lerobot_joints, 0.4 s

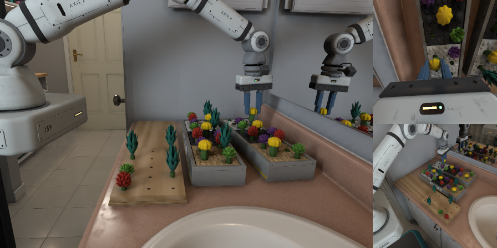R joints -20 58 63 0 56 94, 726 242 104, 6 2 -100, -96 -27 -6, 27. Torso joints 554. Base. Camera 577 -630 302, -8 96 -28, 100 9 2
{"j1.pos": -20.0, "j2.pos": 57.9, "j3.pos": 63.0, "j4.pos": -0.1, "j5.pos": 55.7, "j6.pos": 94.4, "grip.pos": 25, "t1.pos": 553.5, "forward.pos": 0.0, "left.pos": 0.0, "turn_left.pos": 0.0}

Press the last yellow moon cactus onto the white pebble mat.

{"j1.pos": -20.2, "j2.pos": 56.9, "j3.pos": 64.9, "j4.pos": -0.6, "j5.pos": 53.0, "j6.pos": 94.9, "grip.pos": 0, "t1.pos": 553.5, "forward.pos": 0.1, "left.pos": 0.0, "turn_left.pos": 0.0}
